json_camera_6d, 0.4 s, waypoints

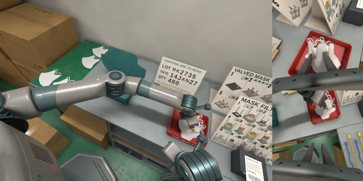R 143 282 540, -1 38 92, 68 68 -28, 31. L 322 190 770, 37 51 78, 13 80 -58, 46. Base. Camera 750, 7 -60 -80
{"right": {"position": [0.143, 0.282, 0.540], "rotation": [0.735, -0.622, 0.269, 0.678, 0.682, -0.275], "gripper": 0.031}, "left": {"position": [0.322, 0.190, 0.770], "rotation": [0.921, -0.319, -0.224, 0.135, 0.800, -0.584], "gripper": 0.046}, "base": [0.000, 0.000, 0.000]}

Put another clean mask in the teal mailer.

{"right": {"position": [0.143, 0.282, 0.540], "rotation": [0.735, -0.622, 0.269, 0.678, 0.682, -0.274], "gripper": 0.031}, "left": {"position": [0.326, 0.148, 0.716], "rotation": [0.921, -0.319, -0.224, 0.135, 0.801, -0.584], "gripper": 0.046}, "base": [0.000, 0.000, 0.000]}
